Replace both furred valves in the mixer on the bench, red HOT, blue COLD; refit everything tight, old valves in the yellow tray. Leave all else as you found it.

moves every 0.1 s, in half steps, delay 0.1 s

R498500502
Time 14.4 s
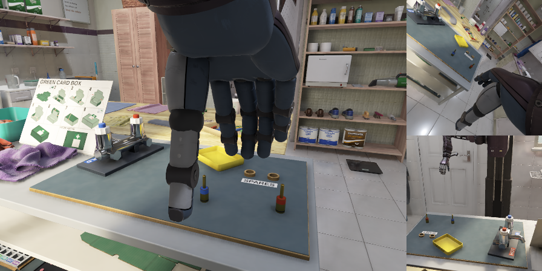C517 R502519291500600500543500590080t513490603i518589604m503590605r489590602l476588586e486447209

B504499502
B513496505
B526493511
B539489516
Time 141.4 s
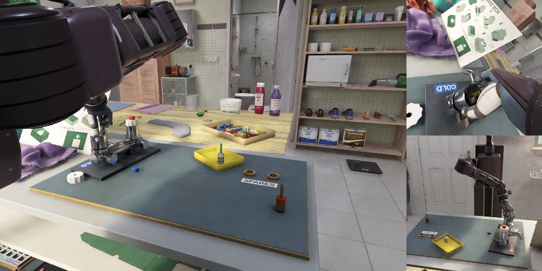C517 R420559436502600501476500597045t512510604i520568605m505568605r491536547l482535543e479488383

Rt500495500i500505500m500505500
Rt500493500i500507500m500507500r500500503l500500502
Rt500496500i500504500m500505500r500499503l500499503
R498500498r500499506l501498505
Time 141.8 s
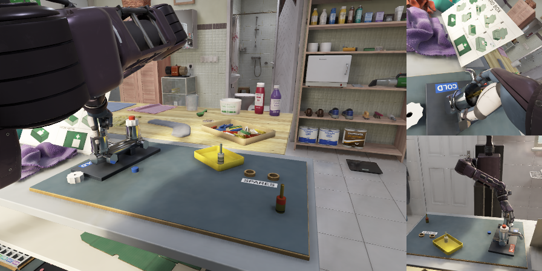C517 R420560436502600501476500597057t512504604i520574605m505574605r491534549l482535544e479489383

R498492498
R498476498l500500502
R500456498r500500502l500500501
R499440496l500500501
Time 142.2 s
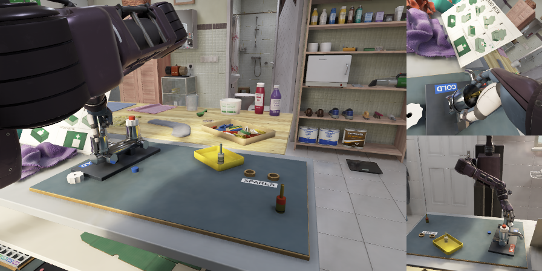C517 R420557436502600501476500597059t512504604i520575605m505575605r492533553l482533548e479488383

R494430489500494500500t501503500i499499500m500499500r500500502l501500502e504452487
R483420475498486500500t501509500i499496500m500496499r500501500l501500500
R474424458498480500500t500504500i500498500m500498500r500500501l500500501
R465440446500476500500t500510500i500494500m500494500r500500499l500500499
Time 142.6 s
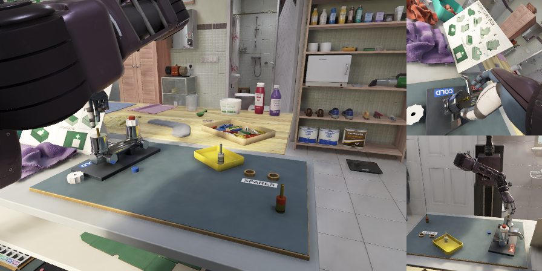C517 R418544434501600500470500596051t513509604i520572605m505573605r492534555l482533549e481480380

R465480442500474500500t500497500i500501500m500500501r500500501l500500501
R463522444500472500500i500501500m500501500
R468564449498470500500e496532513
R474592458498468500500e495554519
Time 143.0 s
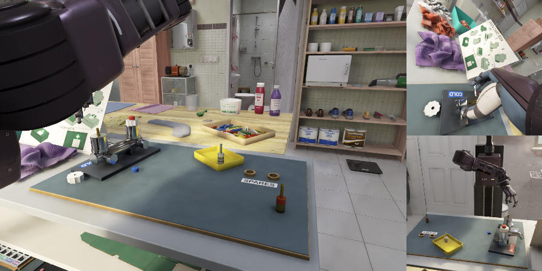C517 R411542423501600501454500589051t513508605i520572605m505572605r492534556l482533550e482476378

R482606469498466502500e501566518
R486612478498466502500
R489608484500468502500
R491594487500474500500
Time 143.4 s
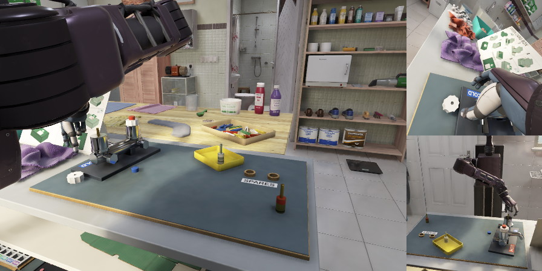C517 R408565417500600500434500575053t513507604i520572605m505573605r492534556l482533550e482491383

R494574491500482500500e501566506
R497552494500490500500e507556503
R497530496
hold
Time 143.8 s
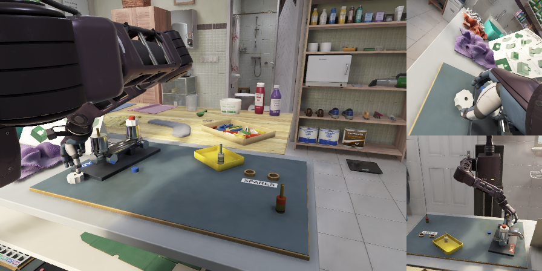C517 R407576416500600500427500569053t513507604i520572605m505573605r492534556l482533550e482502383

hold
R498500498
hold
R500502500
R500508502
R503518504t500505500i500495500m500495500
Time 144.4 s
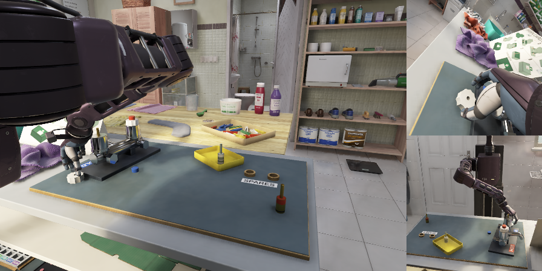C517 R407577416500600500428500569053t513507604i520572605m505573605r492534556l482533550e482503383

R501526504
R500526502t500505500i500495500m500495500
R498518498t500504500i500495500m500495500
Rt500504500i500495500m500495500
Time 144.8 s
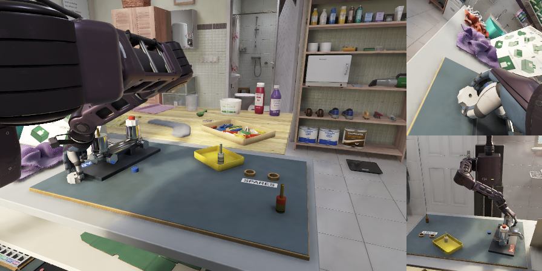C517 R408581417500600500428500569043t513512605i520567605m505567605r492534556l482533550e482507383

Rt500504500i500495500m500495500
Rt500499500i500500499m500495500
Rt500501500i500499500m500499500
Rt501510499i499495500m500497499r500500499l500500499
Rt501520497i499491499m500494498r500500497l500500498
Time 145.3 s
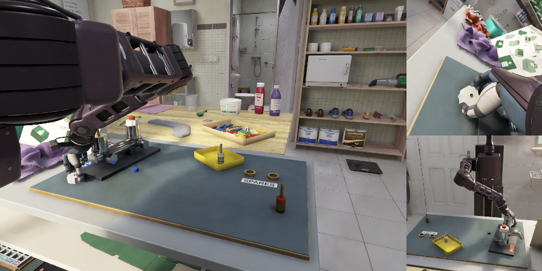C517 R408582417500600500428500569040t513511605i520564605m505563606r492534556l482533550e482507383

R500490500t501515497i499493498m500495498l501500498
R500472500t501516497i499492498m500493498l501500498
R498442500500506500500i499491498r500500498l501500498
R498414500500516500500r500500498
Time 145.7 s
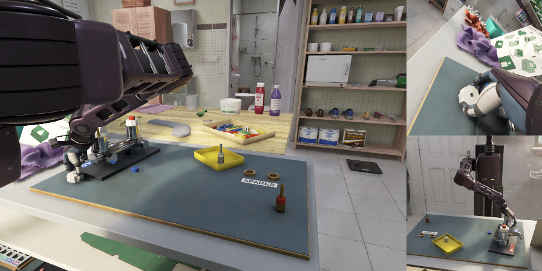C517 R408580417500600500428500569036t513514604i520564605m505563605r492534553l482533548e482505383

R500394500500524500500t501516497r500500498l500500498e507426495
R502380502500530500500t501518497i499490499m499492498r500500498l500500498e502416491
R503376506500532500500t501520495i499489498m499491497r500500498e498414488
R504376511500534498500t501522495i499488498m500490497r500500498l500500498e497416484
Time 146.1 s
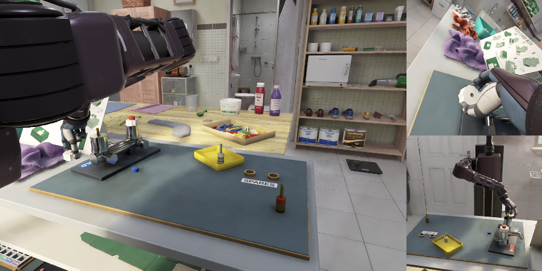C517 R408561417500600500438500578036t513514604i520564605m505563605r492533551l482533546e484493382

R510384519500534498500r500501498e495424483
R515400528500530500500l500501499e497438482
R524434538500526500500r500501499l500501499
R530476553500524500500
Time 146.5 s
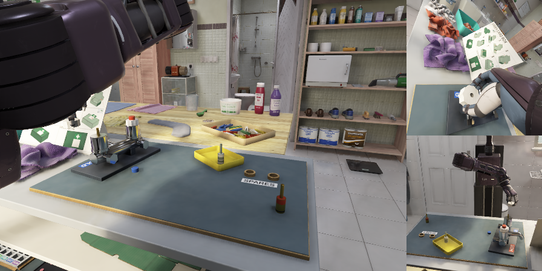C517 R410539421500600500456500590036t512514604i520563605m505562605r492534548l482533544e483478379

R533518557500522500500
R533546557500522500500r500501499l500501499
R527552548502518500500
R521542535
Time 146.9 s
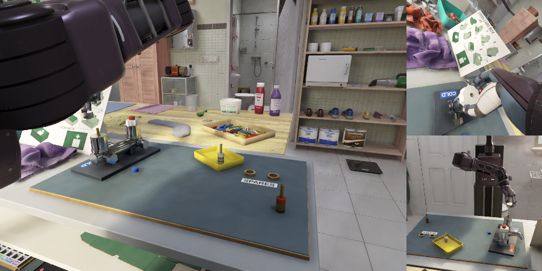C517 R416540431500600500470500596036t512514604i520563605m505562605r492535548l482534543e483480380

R512522520502504500500
R504508509
hold
R498500498
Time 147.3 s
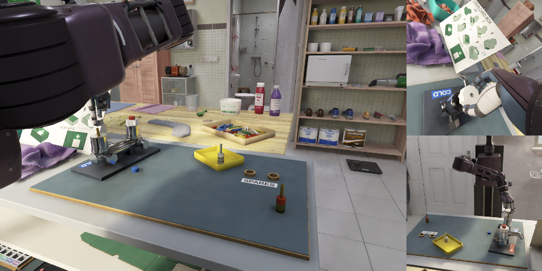C517 R420545436500600500475500597036t512514604i520563605m505562605r492535547l482535542e483484381

hold
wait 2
R500506500498500500500
R502514500e502502500
R502518500
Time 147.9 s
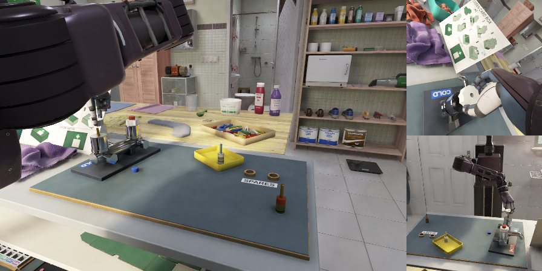C517 R420546436500600500475500597036t512514604i520563605m505562605r492535547l482535542e483485381

R500516498500500500500
R498514498
R498516498
R498516498
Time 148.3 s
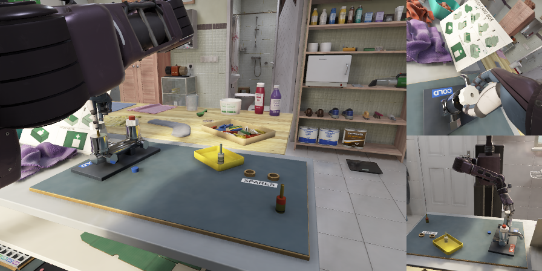C517 R420549436499600500475500597036t512514604i520563605m505562605r492535547l482535542e483486381

Rt503522495r499501500
hold
hold
R500518500500508500500t505532489i498483495m499486495
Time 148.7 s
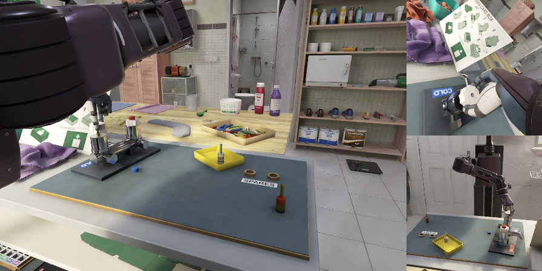C517 R420549436499600500475500597036t512514604i520563605m505562605r491536547l482535542e483486381

R500526500500518498500t505538485i498479494m499482494
R498534498500526498500t506541483i498477493m499481493
R498538498498528498500
R498544500498528498500t504540483i497478494m500481493
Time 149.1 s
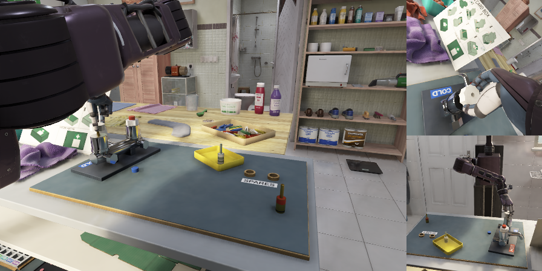C517 R420550436499600501484499599034t513515604i520563605m505561604r491536547l482535542e481487382

R498544500498528498500
R498544500500526498500
R498540500500518498500e479518508
R500536500498494498500e496512503
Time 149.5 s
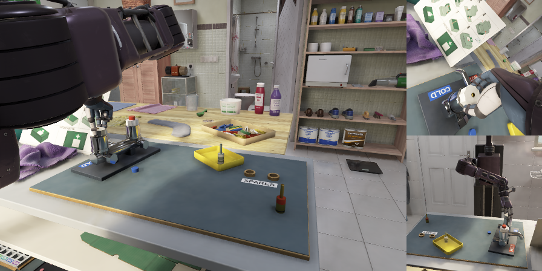C517 R420555436499600501504499600034t511515604i520562605m505561604r491536547l482535542e477490384

R500532500498470498500
R500532500496454499500
R500532500498452498500
R498532500498466498500
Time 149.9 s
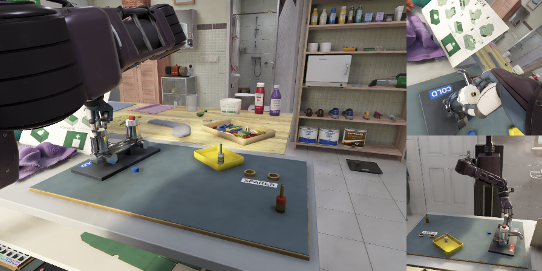C517 R420555436499600502490498599034t514515604i519563605m505561604r491536547l482535542e480489383

hold
hold
hold
R498522500t500533489i499481496m500485496r500500499
R498514498t499525494i500486498m501489498
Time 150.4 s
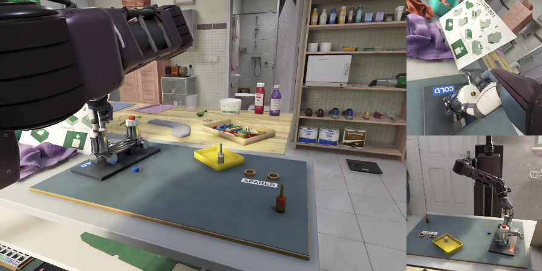C517 R420555436499600502476498597034t516515604i519563605m504560604r491536547l482535542e482490382

R496506499t498518497i500489499m501492499
R496502499t498514498i500491499m501494499
R496502499t498512499i500493499m500496499
R498502498t498510499i500495499m500497499
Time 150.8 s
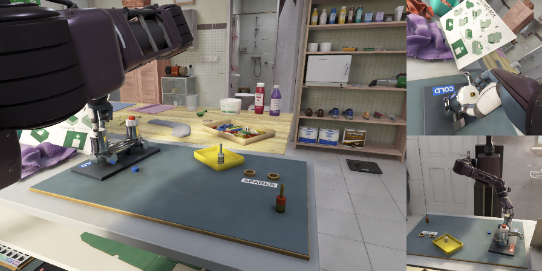C517 R420554437500600501476499597036t515513604i519563606m505561605r491536547l482535542e482489382

R498500498t499509499r500500501l500500501
R498498498t500508499i500496499m501498499
Rt500507500m501498500r500499502l501499502
Ri500496500r500499502l501499502
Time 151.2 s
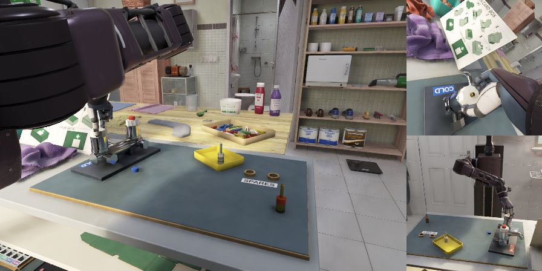C517 R420554437500600500476500597037t515513605i520563605m505561605r491536547l481535543e483489382

Rt500506500i500497500m500498500r500499502l501499502
Rt500506499r500500502
Rl500500502
Rt500503500i500498500m500499500l500500501
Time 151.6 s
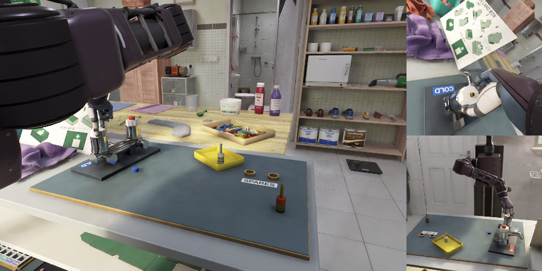C517 R420554437500600500475500597038t515512605i520564606m505562605r491535551l482534546e483489382

R498498498t500500501i499500500m501500500r500500499l500500499
Rt500498500i500502500m500502500l500500499
Rt500496500i500504500m500504500
R498490498t500492500i500509500m500511500r500499501l500500501
R498474498t499495500i500507500m500509500r500499503l501499502e497478496
R504458497t498508499i500495499m500495499r500499506l501499505
